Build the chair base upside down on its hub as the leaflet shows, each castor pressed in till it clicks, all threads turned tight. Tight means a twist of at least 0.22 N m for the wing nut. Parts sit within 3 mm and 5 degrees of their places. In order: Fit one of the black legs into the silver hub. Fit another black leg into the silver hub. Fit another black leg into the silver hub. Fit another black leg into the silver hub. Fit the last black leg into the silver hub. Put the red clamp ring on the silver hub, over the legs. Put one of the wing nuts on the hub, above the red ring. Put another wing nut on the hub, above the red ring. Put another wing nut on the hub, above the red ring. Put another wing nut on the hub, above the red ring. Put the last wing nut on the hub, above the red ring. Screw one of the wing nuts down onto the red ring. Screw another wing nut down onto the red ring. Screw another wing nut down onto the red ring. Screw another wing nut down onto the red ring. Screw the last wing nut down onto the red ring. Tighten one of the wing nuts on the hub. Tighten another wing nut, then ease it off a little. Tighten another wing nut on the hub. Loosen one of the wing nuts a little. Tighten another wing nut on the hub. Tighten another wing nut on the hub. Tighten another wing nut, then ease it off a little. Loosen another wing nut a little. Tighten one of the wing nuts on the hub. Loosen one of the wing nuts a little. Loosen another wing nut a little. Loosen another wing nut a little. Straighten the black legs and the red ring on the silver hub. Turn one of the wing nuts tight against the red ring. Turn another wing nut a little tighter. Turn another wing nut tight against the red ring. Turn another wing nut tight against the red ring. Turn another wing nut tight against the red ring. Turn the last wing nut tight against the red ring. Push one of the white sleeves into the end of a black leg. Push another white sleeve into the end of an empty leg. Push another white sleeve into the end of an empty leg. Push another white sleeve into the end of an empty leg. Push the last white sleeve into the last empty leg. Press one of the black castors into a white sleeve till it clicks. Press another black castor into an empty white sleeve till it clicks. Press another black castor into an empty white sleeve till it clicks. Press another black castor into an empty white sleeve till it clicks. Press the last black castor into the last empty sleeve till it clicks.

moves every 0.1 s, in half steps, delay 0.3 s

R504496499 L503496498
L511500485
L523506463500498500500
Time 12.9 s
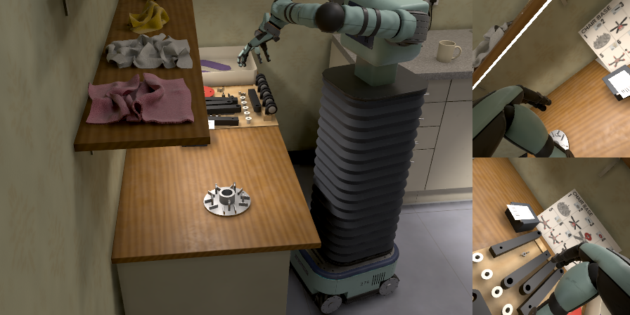C533 R519725793500600500407500464081t513490603i518589604m503590605e582631836 L521683692500600500593500536080t513510603i518411604m503411605e575624634

L537510438
L548514418500498500500
L556516406500496500500e542506416
R503496498 L561518398500494500500
L561520395
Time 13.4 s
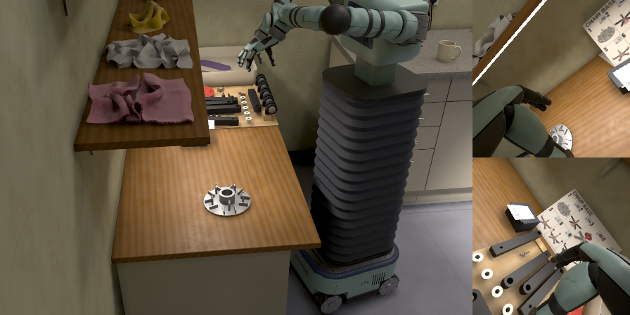C533 R519725793500600500407500464081t513490603i518589604m503590605e582631836 L526685682500600500593500537080t513510603i518411604m503411605e578624626

L562520397499496498500
L562520397499494498500
R503496501 L561520395
L561520395499496498500
L563522394499494498500
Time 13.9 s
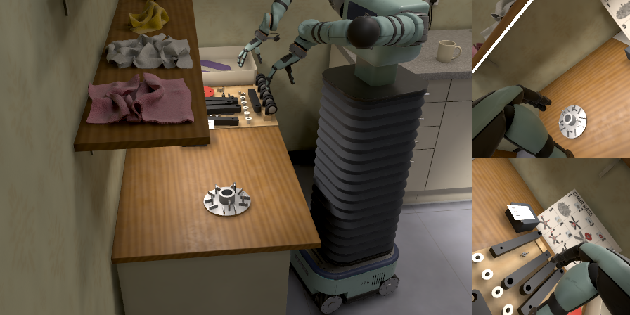C533 R519725793500600500407500464081t513490603i518589604m503590605e582631836 L541690657499600500592501540080t513510603i518411604m503411605e594625601

L563520394
L561520395500496500500
L562520397500494500500
L562520397499494498500
L561520398499496498500
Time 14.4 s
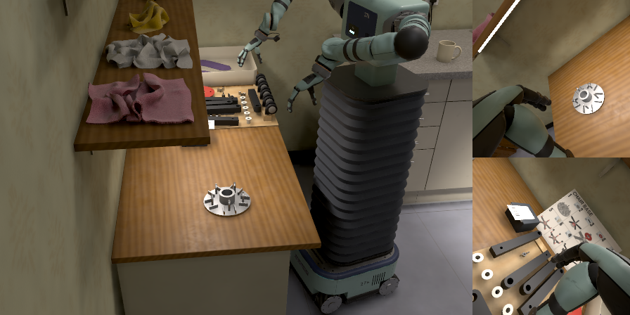C533 R519725793500600500407500464081t513490603i518589604m503590605e582631836 L557696628499600500590500543080t513510603i518411604m503411605e623626583

L560520396500496500500
L560518396500496500500
L561518398500496500500
L555518404500494500500
L551516412
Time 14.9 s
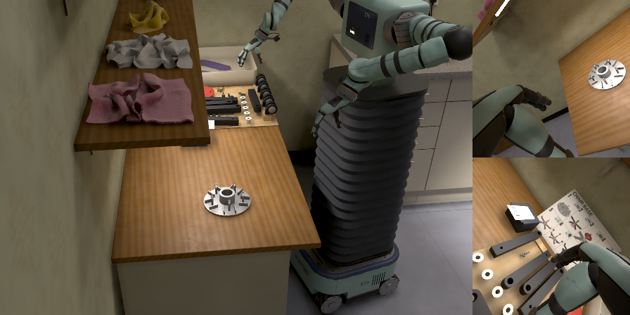C533 R519725793500600500407500464081t513490603i518589604m503590605e582631836 L576703596500600500588500548080t513510603i518411604m503411605e654625580

L541514428500496500500
L531510447
L519504468
L507498488
hold
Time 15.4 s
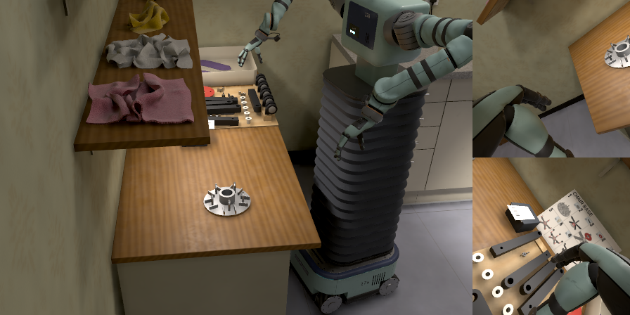C533 R519725793500600500407500464081t513490603i518589604m503590605e582631836 L589709572500600501586500551080t513510603i518411604m503411605e669622584

hold
L501498502
hold
B501500498
B507503488
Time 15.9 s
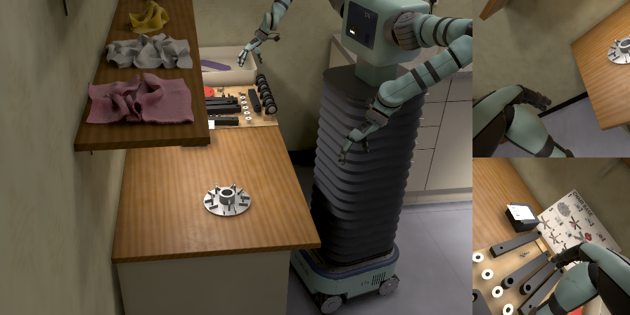C533 R519725793500600500407500464081t513490603i518589604m503590605e582631836 L591709569500600501586500551080t513510603i518411604m503411605e671622584

B518507472
B529511456
B536513445
B538513442
B535512447
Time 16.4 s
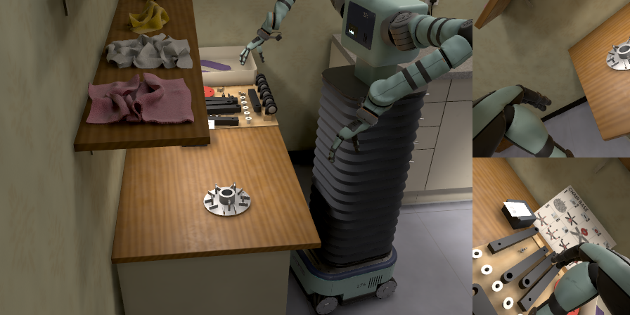C533 R522725797500600499405499470081t513490603i518589604m503590605e584631835 L580708570499600500589501546080t513510603i518411604m503411605e662622580

B527510458
B516506473
hold
hold
L509494503498500501500
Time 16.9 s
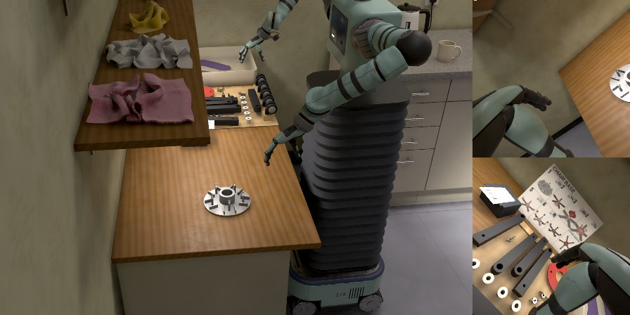C533 R521725802501600500401501489081t513490603i518589604m503590605e594631830 L535710568501600501596499528080t513510603i518411604m503411605e620622565

hold
hold
hold
hold
hold
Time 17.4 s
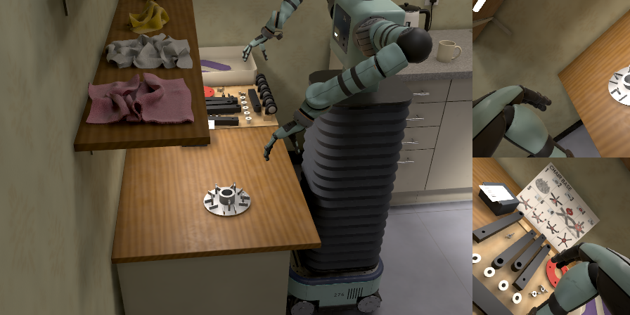C533 R524725805500600500401500489081t513490603i518589604m503590605e595631830 L537708571499600500596501527080t513510603i518411604m503411605e616622564

hold
hold
R503496501 L503496501
Re495492496 Le506506501
hold
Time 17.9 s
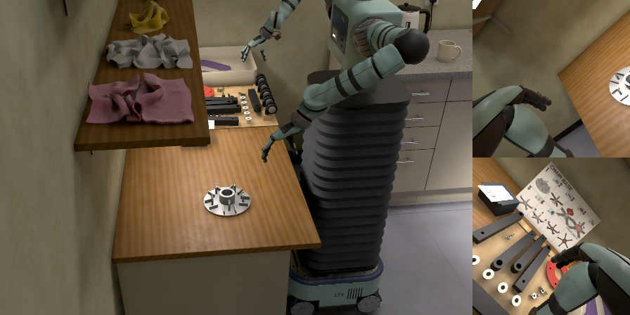C533 R523725804500600500401500489081t513490603i518589604m503590605e595631830 L535709570500600500596500527080t513510603i518411604m503411605e616622564

R499500498e491494494 Le506508501
R500496500
hold
hold
hold
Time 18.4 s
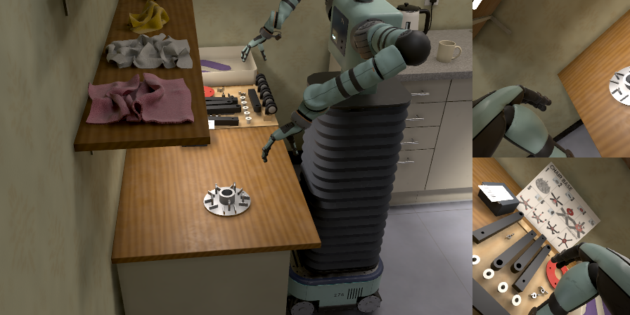C533 R523725804500600500401500490081t513490603i518589604m503590605e594630829 L535709570500600500596500527080t513510603i518411604m503411605e617623564

hold
R500498500
R496500505501502502500
R491504511503504505500
R484508516504506509500e525550512
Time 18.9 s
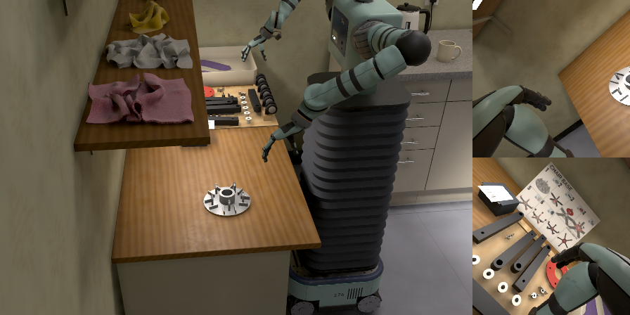C533 R523725804500600500401500489081t513490603i518589604m503590605e594629829 L535709570500600500596500527080t513510603i518411604m503411605e617623564

R477518513504508509500e532576515
R471532500505508507500e523602509 Le497500499
R465546478e509622499
R458558442497498499500e491640484
R448560400494488495500e466648465
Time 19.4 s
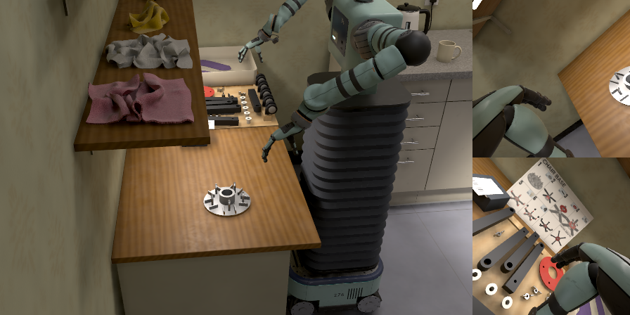C533 R518729807495600503400495495081t513490603i518589604m503590605e598640831 L535709570500600500596500527080t513510603i518411604m503411605e617623564

R442554355494474492500e442648443
R441540315494462492500e420634422
R446518287494452492500e403612404
R457494278495444496500e398588393
R474476285497440499500e403562390
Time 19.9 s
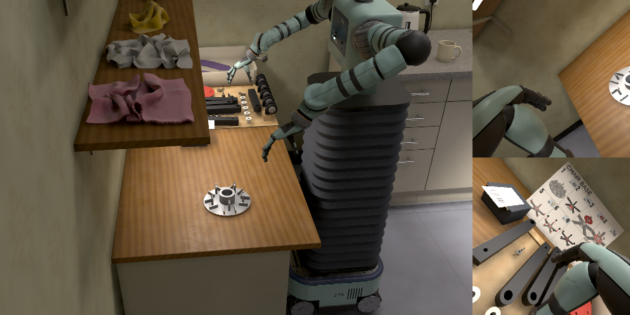C533 R505745781499600499402499482081t513490603i518589604m503590605e592678824 L535709570500600500596500527080t513510603i518411604m503411605e617623564

R490462305499442503500e413538395
R501456339501448504500e429520408
R509462382502460506500e449510429
R509474428501474504500e469504455
R506486469499488503500
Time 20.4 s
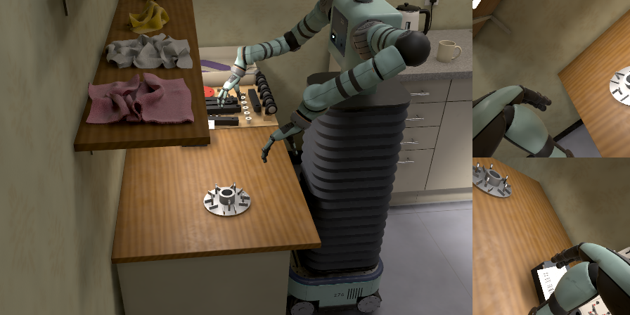C533 R496742728503600499421501438081t513490603i518589604m503590605e565700795 L535709570500600500596500527080t513510603i518411604m503411605e617623564

hold
R502496503
R501496504499500498500
R501498502
R501498502
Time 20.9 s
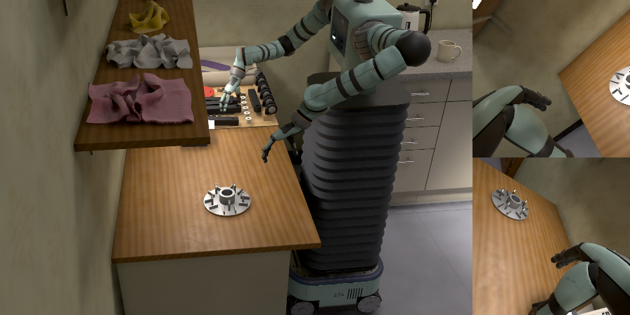C533 R498737709500600500437500423081t513490603i518589604m503590605e557701784 L535709570500600500596500527080t513510603i518411604m503411605e618623564

L501502502
R502496503e498508501 L502506503e500510500
Re495514503 L504510502e501514502
Re493514505 L504514502e501518502
R501494502e491514504 L502516503e500520500
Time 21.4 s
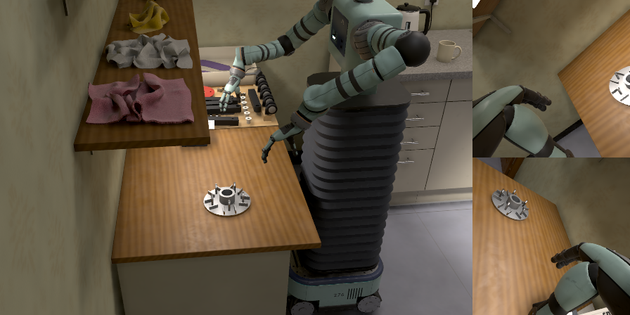C533 R497737709500600500437500423081t513490603i518589604m503590605e557701784 L535710570500600500596500527080t513510603i518411604m503411605e617623564

Re489516505 L501520502e498524501
Re487520506 L501524502e498528501
Re486522505 L501526502e498530501
Re485522506 L502528503e498532501
Re482522505 L502532503e498532501
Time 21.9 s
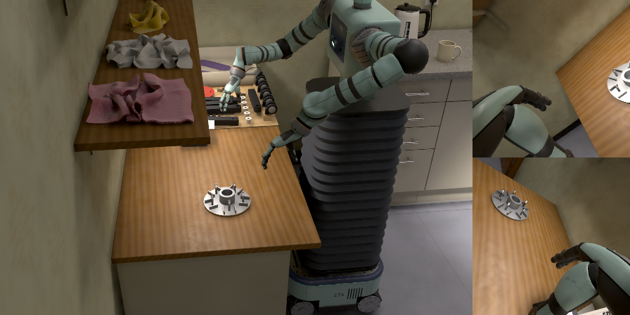C533 R498736709500600500437500423081t513490603i518589604m503590605e555705785 L535716570500600500596500527080t513510603i518411604m503411605e617628564

Re480524506 L502534503e496534501
Re480524506 L502536503e497536502
R501494502e477522506 L501538502e496536501
Re477522506 L501538502500500500500e494536502
Re477522506 L501540502e494536502
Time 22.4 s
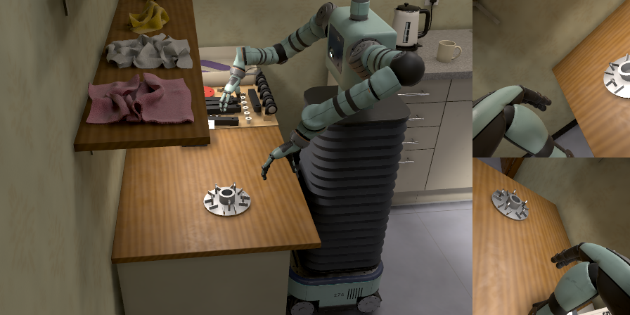C533 R498737709500600500437500423081t513490603i518589604m503590605e551711787 L535726570500600500596500527080t513510603i518411604m503411605e617637565

Re476522504 L501540502e491536501
Re476520504 L504540502e491534501
Re476518504 L504536502e492532503
Re476518504 L502534503e492530503
Re475518505 L502536503e489532502
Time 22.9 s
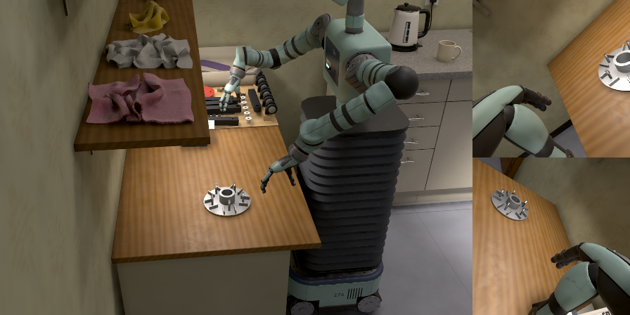C533 R497736709500600500437500423081t513490603i518589604m503590605e545718788 L535738570500600500596500527080t513510603i518411604m503411605e615647565

Re475516505 L501536502e491530504
Re473516504 L501534502e491528504
R501498502e473516504 L501532502e492526506
Re473516504 L503528501e491524508
Re472514505 L502524503e491522508
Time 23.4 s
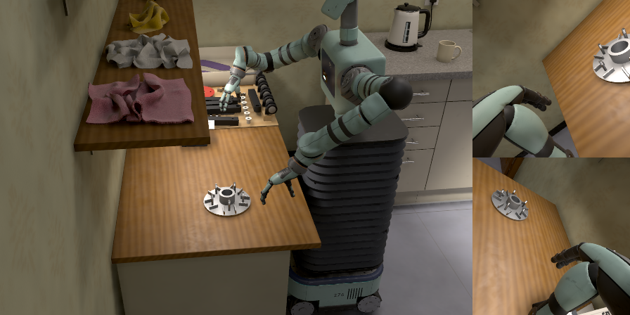C533 R497736709500600500437500423081t513490603i518589604m503590605e538722789 L535749570500600500596500527080t513510603i518411604m503411605e613656566

Re476512504 L502522503e491518508
R502498503e482508502 L501520502e492516506
Re488506501 L503514501e492514503
R503500501e490506500 L504512502e494510502
Re494506499 L504508502e493508500
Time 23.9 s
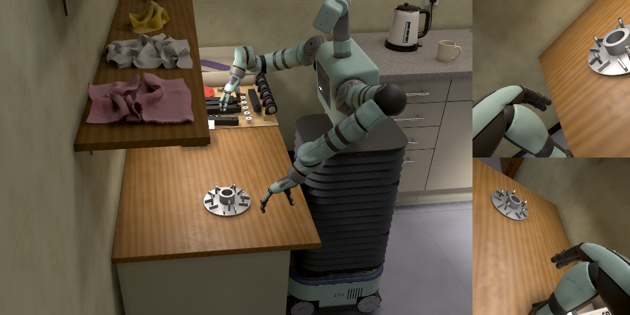C533 R497736709500600500437500423081t513490603i518589604m503590605e530726790 L535758570500600500596500527080t513510603i518411604m503411605e610662568

L503504501e494506499
Le497504499
hold
L502498503
hold
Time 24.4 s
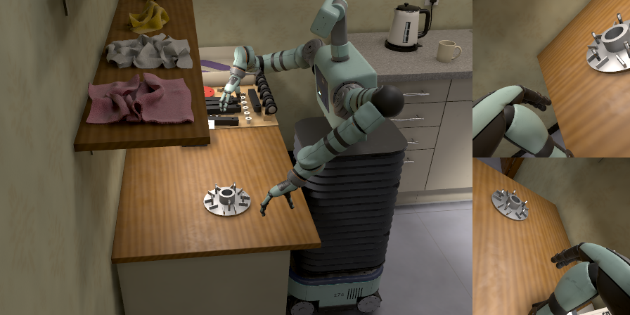C533 R498736709500600500437500423081t513490603i518589604m503590605e527727791 L535760570500600500596500527080t513510603i518411604m503411605e609663569

hold
R497506524500494500500
R491514547500488500500
R486522568497482499500
R480528584499478498500e555528545
R478530595499476498500e555526542
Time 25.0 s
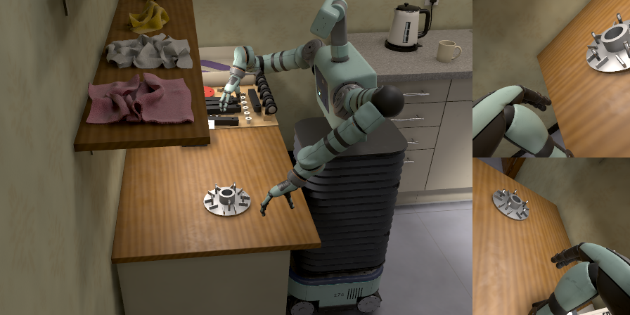C533 R497737711500600500438500421081t513490603i518589604m503590605e529728792 L535760570500600500596500527080t513510603i518411604m503411605e609664570

R479532600499474498500e552520537
R476534603501474497500e543512531
R476534603501474497500t500502501i500498501m500497500e533506523
R476534603502472499500t500508501i500492501m500492500e524502517
R476534603502472499500t500511501i500489501m500488500e512496511
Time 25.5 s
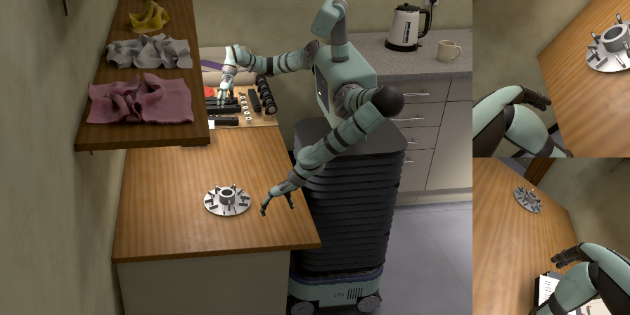C533 R492745734502600498456499410081t513490603i518589604m503590605e543734804 L535760570500600500596500527080t513510603i518411604m503411605e609664569

R476534603501472497500t500513500i500488500m500488500e503490508
R475532602501472497500t500511500i500489500m500488500e492486503
R475532602503474498500t500512500i500489500m500488500e482484498
R477532598503474498500t500506500i500498500m500498500e473482492
R479528590503476498500t501520498i500489499m500495499
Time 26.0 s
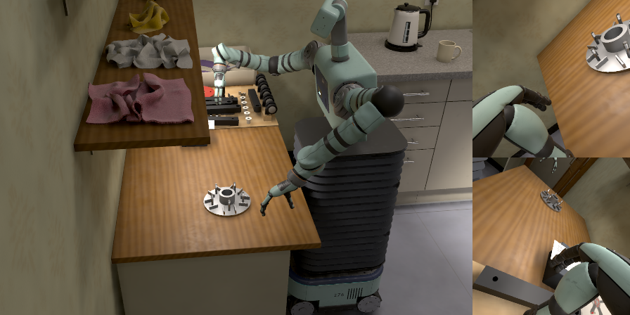C533 R485755763504600498482498402064t513501605i518577606m503578605e550734809 L535760570500600500596500527080t513510603i518411604m503411605e609664569

R483524577504478499500t500503500i500496500m500496500
R488520557503484501500t500510498i500491499m500494499
R493516539502490499500t499495500i500501500m500498500
R496508519504494499500
hold
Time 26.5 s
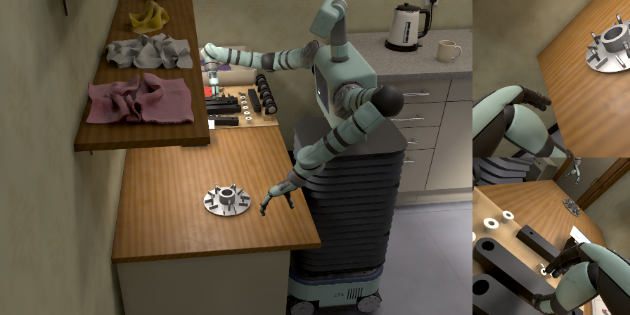C533 R478764789506600499505499400034t513519604i518563605m503567605e543729807 L535760570500600500596500527080t513510603i518411604m503411605e609664570

hold
hold
R503498501500500500500
hold
R497494499
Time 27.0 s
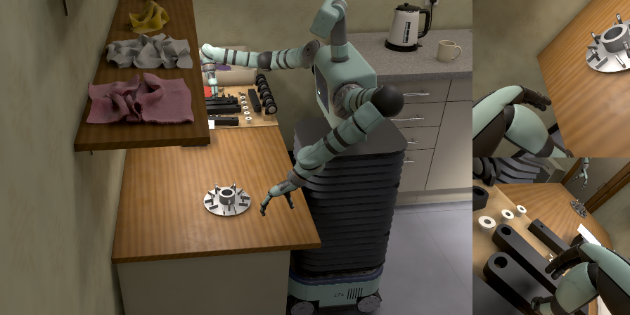C533 R477766794507600500510500401037t512515604i518564605m503565605e540727806 L535760570500600500596500527080t513510603i518411604m503411605e609664570

R490488500499500503500
R481488496499498506500m500499500
R472492495498498508500
R472498495500498507500
R478506496499498506500
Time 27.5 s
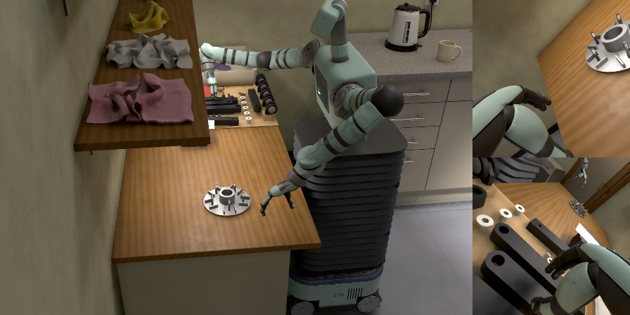C533 R475765794505600500511499401038t512514604i518564605m503565605e539727805 L535760570500600500596500527080t513510603i518411604m503411605e609664570

R489508498
hold
hold
hold
hold
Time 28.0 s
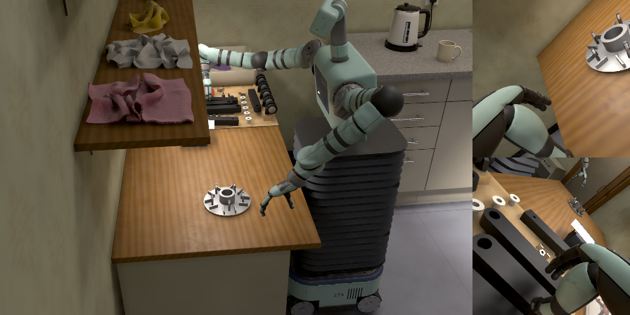C533 R469767793501600499512498401037t512514604i518564605m504564605e533725799 L535760570500600500596500527080t513510603i518411604m503411605e609664570

hold
R503494501
hold
hold
hold
R503510498
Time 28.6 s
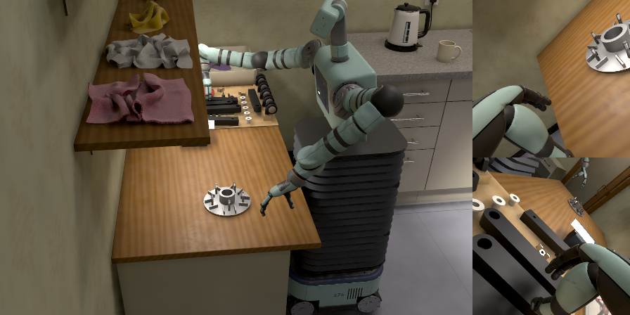C533 R469766793501600499512499401037t512514604i518564605m504564605e533725800 L535760570500600500596500527080t513510603i518411604m503411605e609664570

R503522498
R503524501
R503524501
R502522499
R502520499
R503514501
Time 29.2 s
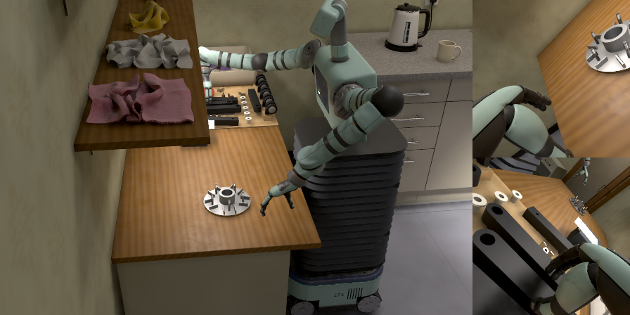C533 R469771793501600499512499401037t512514604i518564605m504564605e533727799 L535760570500600500596500527080t513510603i518411604m503411605e609664570

R503514501m500503501
Rt501499501m500504502
R503512501i500498500m500504502
Ri500495500
Rm500503502
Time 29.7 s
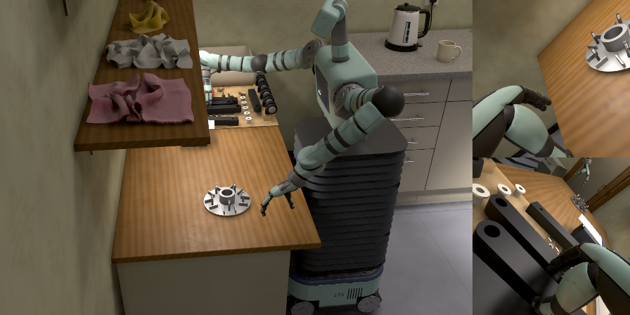C533 R469775793500600498512498401034t512515604i518564605m504560604e532728797 L536760570500600500596500527080t513510603i518411604m503411605e609664569

Ri500495500
Rt500501500i500501500
Rt501510498i500496499m500501501
Rt501519496i500490498m500498500
Rt502525493i499486496m500496499
Rt502523493
R503508501t502524493i499485496m500494499
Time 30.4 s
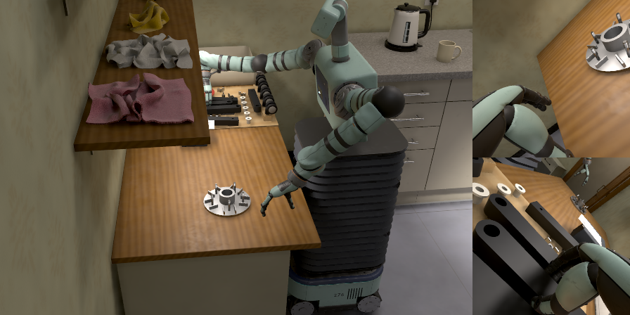C533 R469775793500600497512497401031t513516605i518560605m504559604e532728797 L536760570500600500596500527080t513510603i518411604m503411605e609664569

R503504501t502523493
R503498501
R503490501
R503476501
R503460501
R504458499
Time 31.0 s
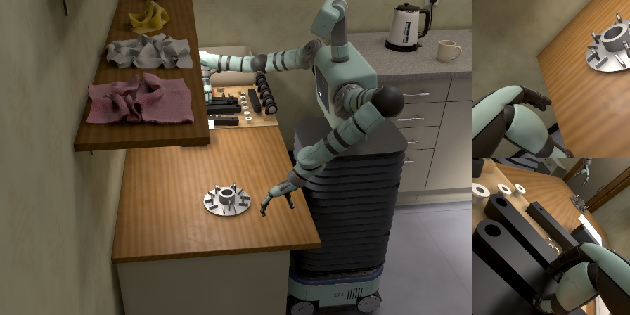C533 R469775793500600498512498401029t513518604i517559605m504559604e532728797 L535760570500600500596500527080t513510603i518411604m503411605e609664569

R506466498
R504478499
hold
hold
hold
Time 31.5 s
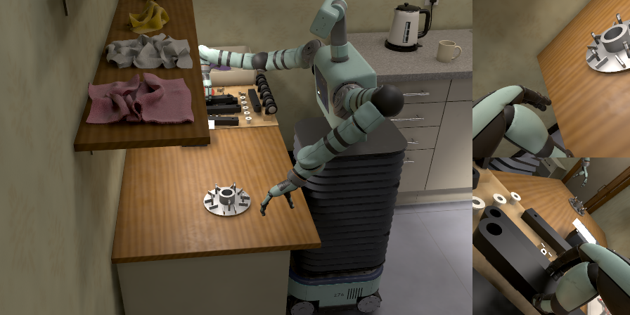C533 R469767793501600499512499401029t513518604i517559605m504560604e533726800 L535760570500600500596500527080t513510603i518411604m503411605e609664570

R504472495
R505450487500498500500
R514440464500492500500
R523440438500488500500
R528452413498484501500
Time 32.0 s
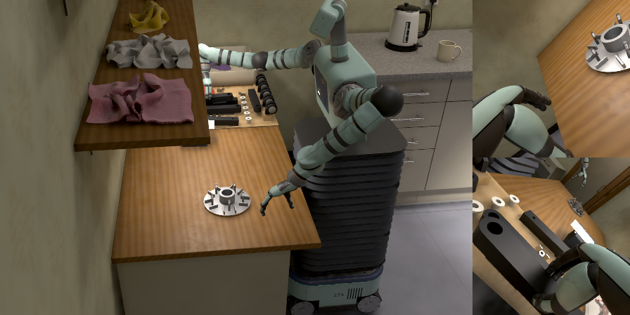C533 R469765792501600499512499401029t513518604i517559605m504560604e533725800 L535760570500600500596500527080t513510603i518411604m503411605e609664570

R532468395498480501500
R536482386497478499500t501522494m500492498e494522480
R536492383497478499500e488528469
R536496383497478499500e482526464
R536498383497478499500
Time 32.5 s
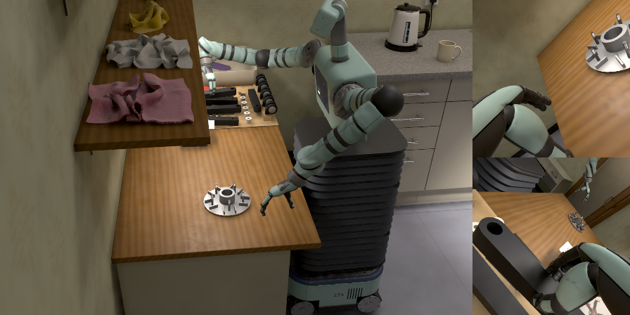C533 R475752773500600500525500403029t513519604i517559605m503560604e536724804 L535760570500600500596500527080t513510603i518411604m503411605e609664570

R536496383497478499500
R537496385497478499500
R537496385498478501500e470518435
R536496383498478501500e469518427
R535496384497478499500e471514423
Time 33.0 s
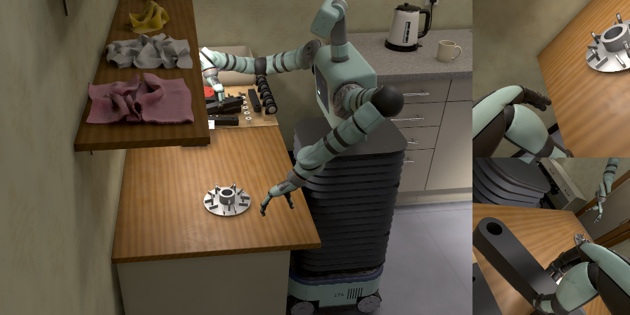C533 R484751741500600499545499411029t512518604i517559605m503559605e531731794 L535760570500600500596500527080t513510603i518411604m503411605e609664569

R536496386497478499500
R536496386498478501500
R536496386497478502500
R537496385496478501500e486502398
R537496385497478499500e493498394
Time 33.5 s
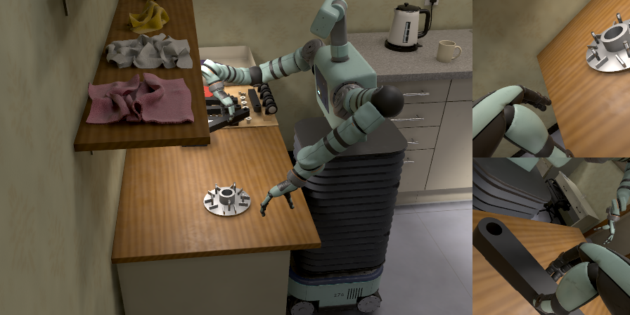C533 R494752709501600499563499422029t512518604i517559605m503559605e523734774 L535760570500600500596500527080t513510603i518411604m503411605e609664569

R536496386498478501500e497490393
R537498387497478502500e496474399
R535502389497478502500
R534510394497480502500
R530520409498484501500
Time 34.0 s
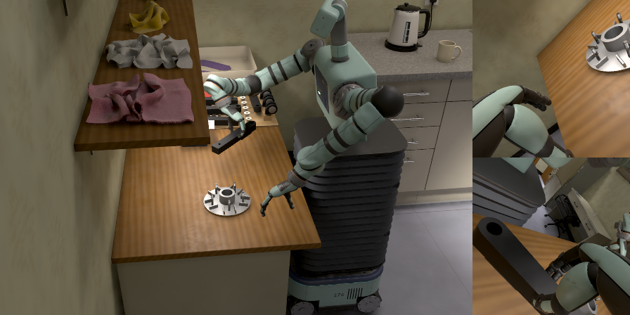C533 R503752676501600498578498437029t512518604i517559605m503559605e519733747 L535760570500600500596500527080t513510603i518411604m503411605e609664569

R525528430498486501500
R516530460497492502500e515486458
R508528483497496502500e504492485
R502516496e501496494
hold
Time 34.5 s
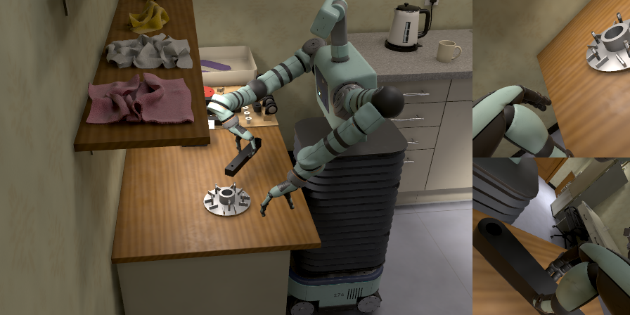C533 R511757649502600498588497453029t512518604i517559605m503559605e524726721 L535760570500600500596500527080t513510603i518411604m503411605e609664569

hold
hold
hold
hold
R501496504m500492497
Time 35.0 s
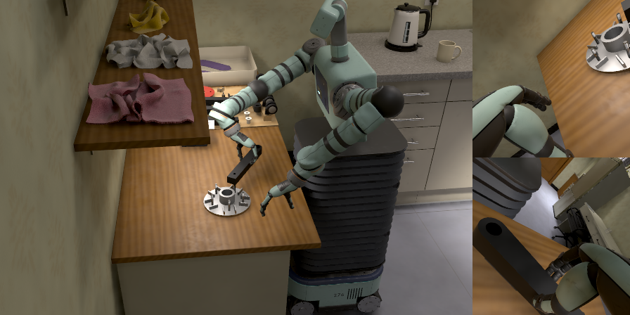C533 R512762647501600497589498454029t512518604i517559605m503559605e524725719 L535760570500600500596500527080t513510603i518411604m503411605e609664570

R502494506
R502494506
hold
hold
hold
R503500501502502499500
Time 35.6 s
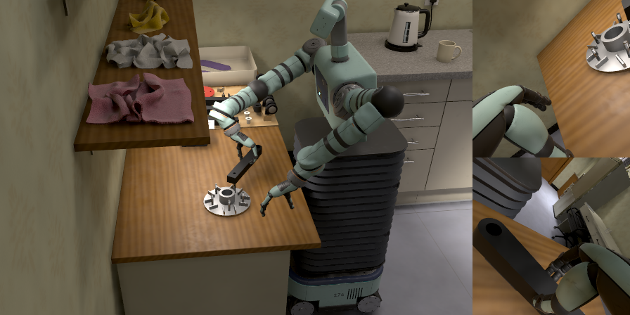C533 R512762647501600497589498454029t512518604i517559605m503559604e524725720 L535760570500600500596500527080t513510603i518411604m503411605e609664570

R503506501501502497500
R504506502e497494499
R504502502e495492503
R502498503e497494499
R502496503
